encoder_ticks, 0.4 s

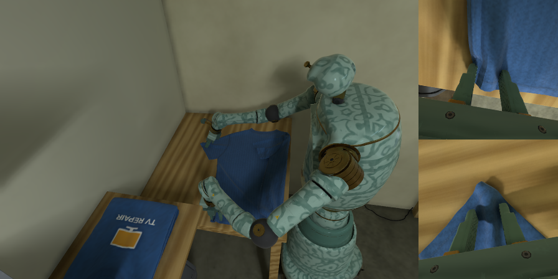R joints 54 16 -35 59 48 -80 43, 681 -239 17, 47 0 -89, -1 -100 0, 32. L joints 60 38 -64 85 97 -109 -13, 511 241 15, -3 0 -100, -100 -1 3, 32. Torso joints 319. Base. Camera 250 863 1042, 27 -72 -64, -96 -25 -12
2664,2235,1653,2715,2599,1136,2541,32,2732,2476,1316,3016,3152,812,1895,32,319,0,0,2048

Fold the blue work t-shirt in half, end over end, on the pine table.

2668,2231,1651,2699,2599,1139,2536,24,2728,2478,1311,3023,3155,808,1903,24,318,0,0,2048
